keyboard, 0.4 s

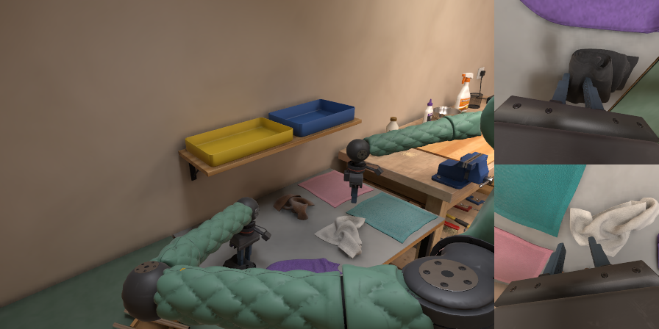R 394 724 1142, 0 100 0, -26 0 -97, 44. L -65 833 922, -11 99 -11, -67 -16 -72, 27. Camera 856, -3 43 90, 100 6 0

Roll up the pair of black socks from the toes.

L> a3 s3 i1 l1 x10
